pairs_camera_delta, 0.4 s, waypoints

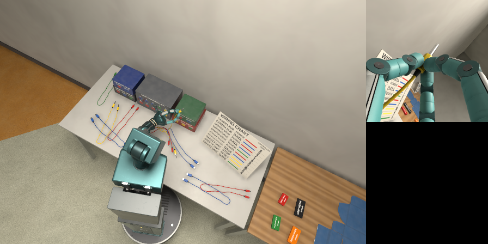R -36 -61 1502, 92 -34 -18, 4 56 -83, 5, tips 0 -14 152, 4 2 148, -12 7 152. Base. Camera 2449, 8 -46 -88

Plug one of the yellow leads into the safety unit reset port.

position x=-10 y=-25 z=-55 rotation rx=+1.4 ry=+4.0 rz=-1.4 grip=-5 thumb thumb_x=+0 thumb_y=+7 thumb_z=-3 index index_x=+1 index_y=+1 index_z=+0 middle middle_x=+8 middle_y=-6 middle_z=-5
